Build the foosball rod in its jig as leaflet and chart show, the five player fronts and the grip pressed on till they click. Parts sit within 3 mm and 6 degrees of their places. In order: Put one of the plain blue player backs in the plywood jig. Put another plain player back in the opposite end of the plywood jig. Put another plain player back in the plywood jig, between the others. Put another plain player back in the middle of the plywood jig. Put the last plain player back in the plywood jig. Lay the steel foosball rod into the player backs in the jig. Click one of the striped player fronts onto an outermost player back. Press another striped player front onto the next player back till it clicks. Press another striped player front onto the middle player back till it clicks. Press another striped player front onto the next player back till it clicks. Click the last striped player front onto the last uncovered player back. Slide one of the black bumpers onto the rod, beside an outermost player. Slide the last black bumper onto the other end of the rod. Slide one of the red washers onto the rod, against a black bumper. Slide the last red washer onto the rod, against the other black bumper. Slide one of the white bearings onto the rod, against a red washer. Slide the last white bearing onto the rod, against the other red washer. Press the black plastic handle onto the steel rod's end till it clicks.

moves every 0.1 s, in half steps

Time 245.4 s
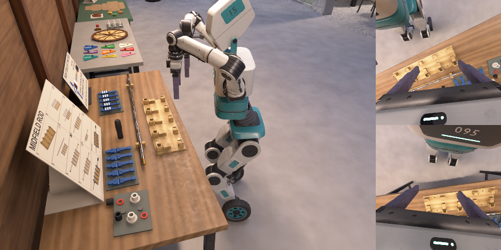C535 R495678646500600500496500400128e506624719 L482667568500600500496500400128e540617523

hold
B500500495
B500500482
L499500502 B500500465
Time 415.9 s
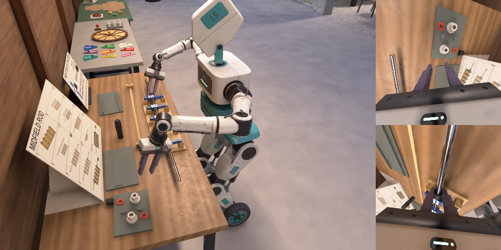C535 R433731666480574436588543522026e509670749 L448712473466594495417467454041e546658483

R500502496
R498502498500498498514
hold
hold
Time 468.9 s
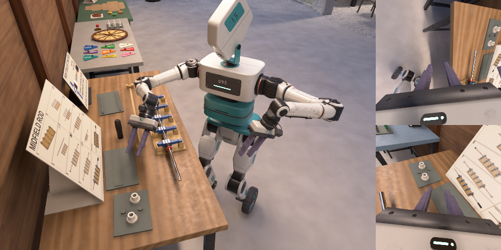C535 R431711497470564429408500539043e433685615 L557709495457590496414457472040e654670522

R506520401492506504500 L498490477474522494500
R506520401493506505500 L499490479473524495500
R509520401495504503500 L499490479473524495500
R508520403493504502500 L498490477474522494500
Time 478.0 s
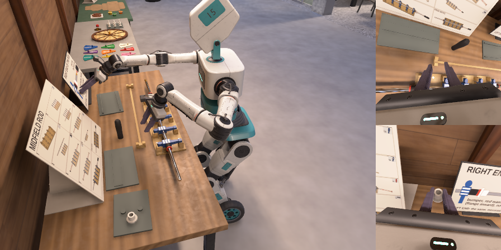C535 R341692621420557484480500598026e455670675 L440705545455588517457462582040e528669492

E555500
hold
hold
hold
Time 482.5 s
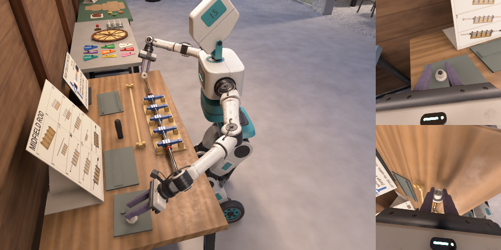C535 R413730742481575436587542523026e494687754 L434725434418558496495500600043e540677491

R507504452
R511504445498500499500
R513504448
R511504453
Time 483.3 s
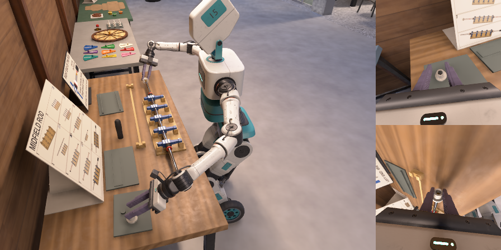C535 R418732722481574436588542523026e505686760 L434725434418558496495500600043e540677491

R506500471
R506500479
R503500488
R502502492
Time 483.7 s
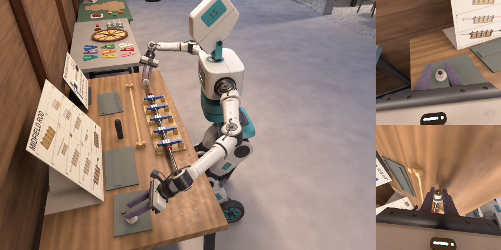C535 R419732718481574436588542523026e507685760 L434725434418558496495500600043e540677491

R502502492
R502500492
R500498492
R500498494 L500500500
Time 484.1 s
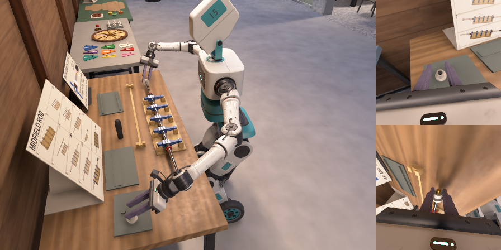C535 R419731717481574436588542523026e507685761 L434725434418558496495500600043e540677491

R502496494
R503498497
R503500497
R502500494
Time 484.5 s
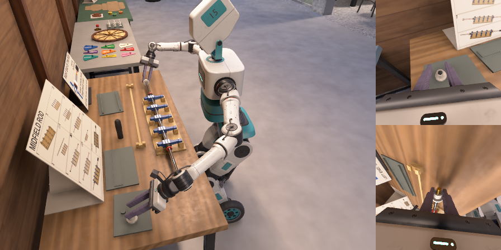C535 R420731716481574436588542523026e508684761 L434725434418558496495500600043e540677491

R500500492
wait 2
R500500500
hold
R502500494
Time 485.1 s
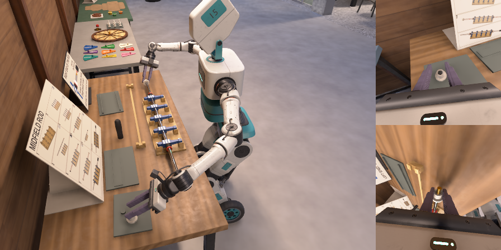C535 R420731715481574436588542523026e508684761 L434725434418558496495500600043e540677491

R508500471
R514502444
R519502424
R522502415
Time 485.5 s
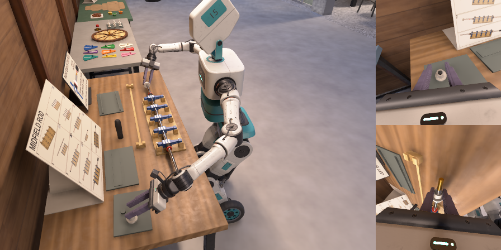C535 R423732704481574436588542523026e510683762 L434725434418558496495500600043e540677491

R523502413
R523502411
R522502415
R519502424
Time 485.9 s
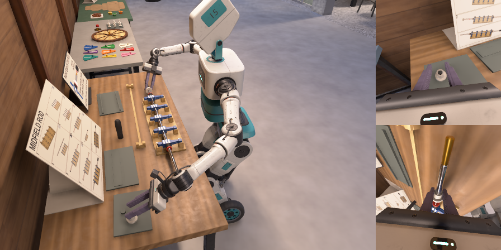C535 R428732685481574436588542523026e509684761 L434725434418558496495500600043e540677491

R514502444
R508502463
R506502473
R504502478
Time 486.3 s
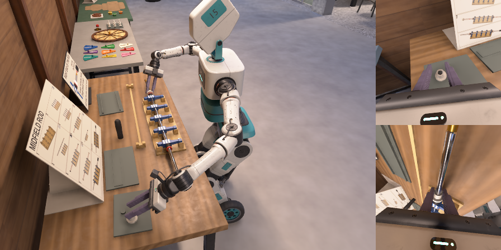C535 R431732675481574436588542523026e506687760 L434725434418558496495500600043e540677491

R501502488
R500502494
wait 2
R499502498
R498502499500500500515
R496504501
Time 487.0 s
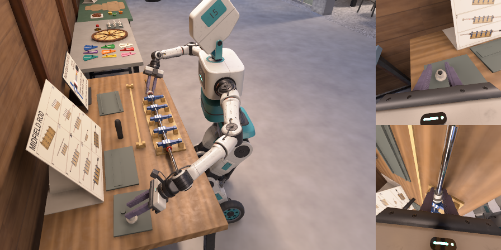C535 R431732675481574436588542523026e506687760 L434725434418558496495500600043e540677491

hold
hold
R500500500
hold
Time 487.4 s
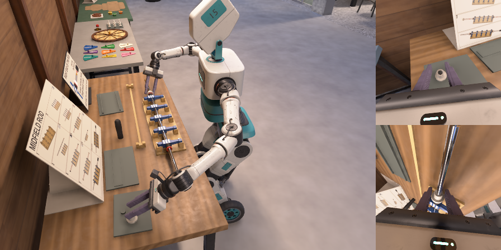C535 R431732674481574436588542523041e506688759 L434725434418558496495500600043e541677491

hold
hold
L501514502
L501526504
L501532504
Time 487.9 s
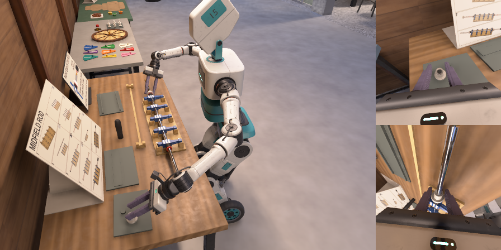C535 R431732675481574436588542523041e506687759 L434728435418558496495500600043e541677491

L499532502
L500526500
L500518500
L500510500
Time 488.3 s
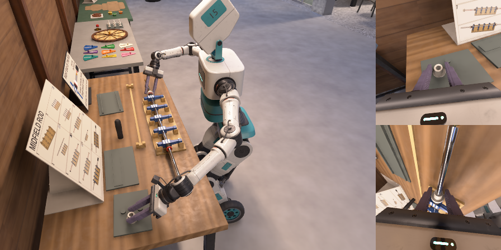C535 R430732675481574436588542523041e506687759 L434734435418558496496500600043e540679491

L500504500
hold
L500500500499500502460
L500500500499500502460
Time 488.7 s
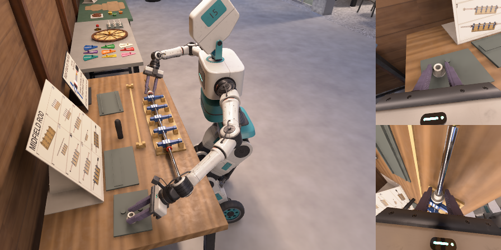C535 R430732675481574436588542523041e506687759 L434734435418557496495500600043e540679491

L500500500500500500460
hold
L500500500500500500475
hold
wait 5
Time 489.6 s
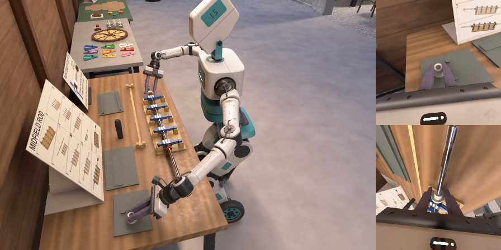C535 R430732675481574436588542523041e506687759 L434734435418557496495500600025e540679491

R512470503 L500468500
R526440505 L502434501502498499500
R528426497500494506500 L510420503507496496500
R521428485501488511523 L519430505514492494500
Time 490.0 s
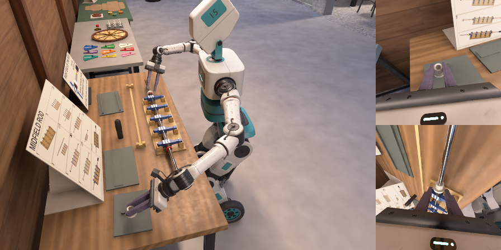C535 R435721675480574436586544525041e508682761 L435723435419558496494498600025e543676490

R505450468503480518500 L529464508521486491500
R490476454502476523500 L534494512526482489500
R481488449501474525500 L536506512529480487500
R481490451503474526500 L536508512530482488500
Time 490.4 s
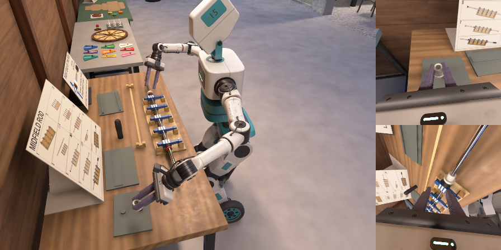C535 R434714666480572434573557539060e501687758 L442719437424565497480481596025e548673490

R481490451503474526500 L538510511530482488500
R481490449501474525500 L538510513529480487500
R481492449501474525500 L538508513529480487500
R483494451503476526500 L538508513529482487500
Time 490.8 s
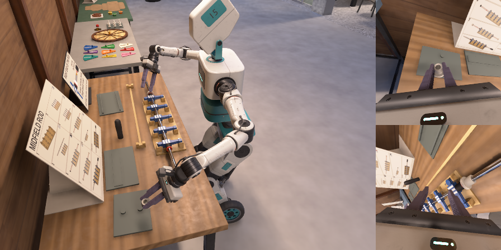C535 R429712655480569431551568553064e492694751 L451721440431572502463463585025e552672490

R481494451503476526500 L538508513529482487500
R481496449503476528500 L538508513529482487500
R481496451503476528500 L538508513529482487500
R483498451503476528500 L537508515529480487500
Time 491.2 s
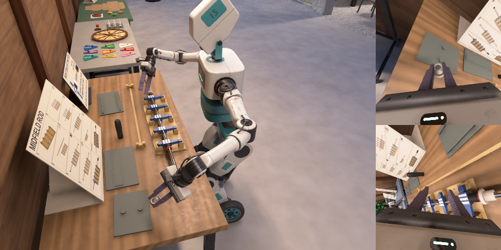C535 R425711644479567429525574562064e483698744 L459722443437577509448450569025e554672491

R483498449503476528500 L537508515529480487500
R481500451503478528500 L537506515529482487500
R481500451503478528500 L536506512529482487500
R481500451503478528500 L535506514529482487500
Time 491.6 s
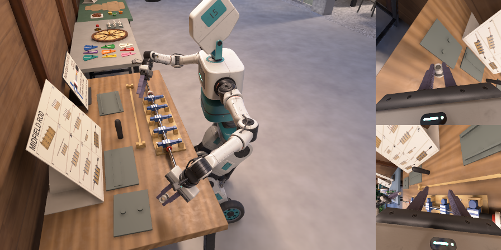C535 R421711632478564426497575566064e477700736 L467724446443580517434443548025e555671491

R483502451503478528500 L537506515529482487500
R483502451503478528500 L537506515529482487500
R483502451504478528500 L537506515529482487500
R481502451504478530500 L538506513529480485500
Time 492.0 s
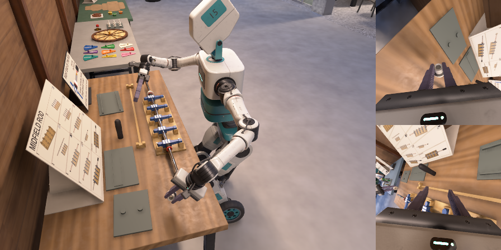C535 R417711621478562424469569565064e471702728 L475725449447581527423441525025e556671491

R481504451502478530500 L537506515529480487500
R481504451503480528500 L535506514529482487500
R481504451503480528500 L535504514529482487500
R483506451504480530500 L535504514529482487500
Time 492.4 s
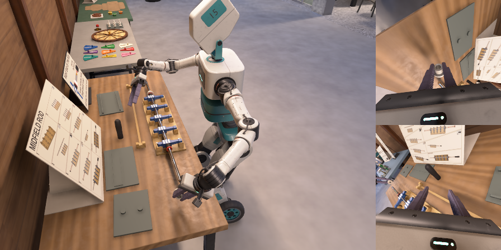C535 R413712610478559422445558559064e467703719 L484726452450579537415447500025e557671491

R485506458503482526500 L535504514529482487500
R487506467502486521500 L531508515529482487500
R491504474501490517500 L513520518521488491500
R495502482501494511500 L496532520512494495500
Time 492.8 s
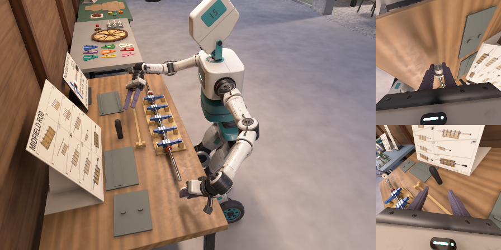C535 R410713602477556421429546553064e465704713 L490729456452574546413456479025e557671491

R496500491 L494524513
R498502499499500502500 L497508503501498498500
hold
R500500500
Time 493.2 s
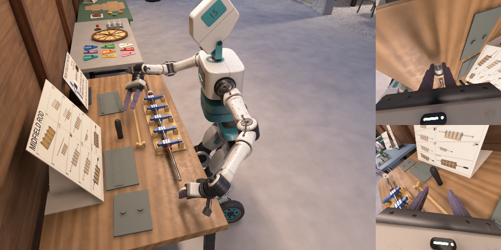C535 R410713601477556420427544552064e465704713 L489732457452574547412458477025e557671491

hold
hold
hold
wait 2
L496498520
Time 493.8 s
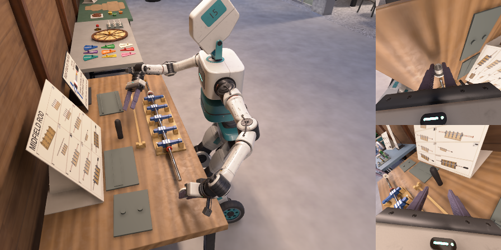C535 R410713601477556420427544552064e465704712 L488732458452574547412458477025e557671491

L491498539e545490509
L490498551e551492512
L487498552499500502500
L490500543
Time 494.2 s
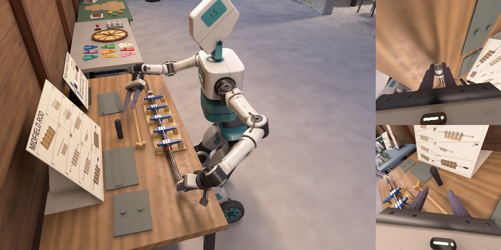C535 R410713601477556420427544552064e465704712 L486732469452575546413457477025e567669493

L493498531
L496498520
L497500510
L496500507
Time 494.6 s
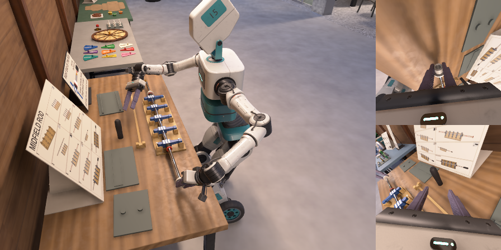C535 R410713601477556420427544552064e465704712 L485731472451574546413457477025e569668494

L495502509
L500502508
L502502507
L503498505
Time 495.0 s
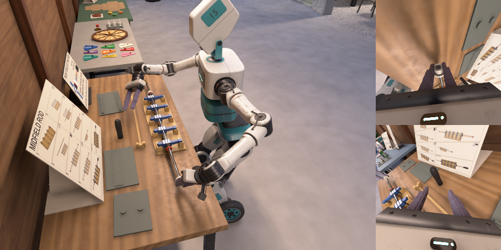C535 R410713601477556420427544552064e465704712 L485732474451574546413457477025e570667494

L503496505
L499496504
L497496503
L496498507
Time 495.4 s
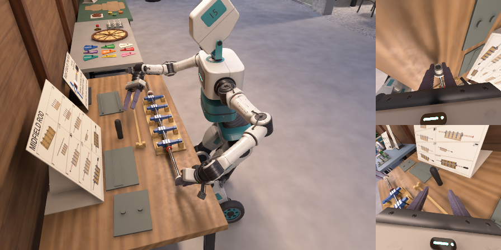C535 R410713601477556420427544552064e465704712 L484731475452575546412457477025e571667495

L497500510
hold
hold
hold
L492500529
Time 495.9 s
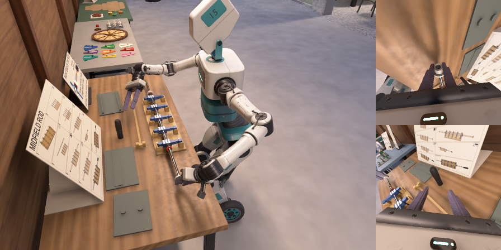C535 R410713601477556420427544552064e465704712 L484731476452574546413457477025e571667495

L486500558
L482500578
L478498585
L477500587e517498507
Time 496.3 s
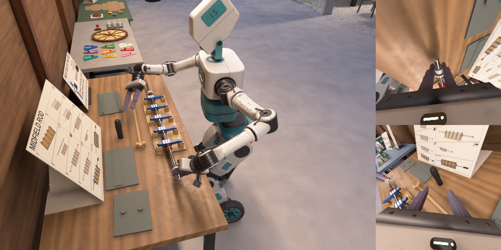C535 R410713601477556420427544552064e465704712 L480731492451575546413457477025e576664497

L477500587
L477500589
L479500590
L478498583
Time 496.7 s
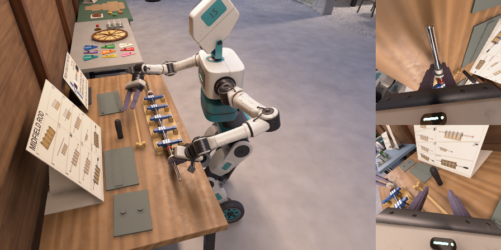C535 R410713601477556420427544552064e465704712 L475731511451574546413457477025e578663498

L481500576
L486500556
L492500537
L494500527
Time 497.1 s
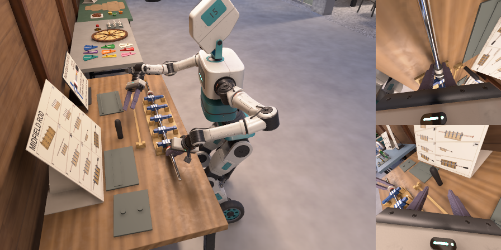C535 R410713601477556420427544552064e465704712 L471731524451574546413457477025e577662497

L495500524e494506498
L498500514e496506499
Le496504499
hold
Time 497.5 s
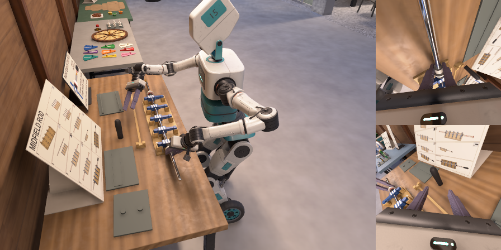C535 R410713601477556420427544552064e465704712 L471731526451575545413457477025e577662497

hold
L501500504
L502500501502502501516
L502500499
hold
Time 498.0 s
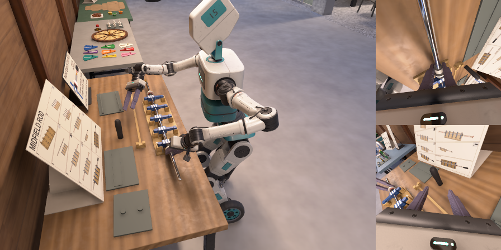C535 R410713601477556420427544552064e465704712 L471731526451574546413457477025e576662497

hold
L501500498
hold
hold
hold
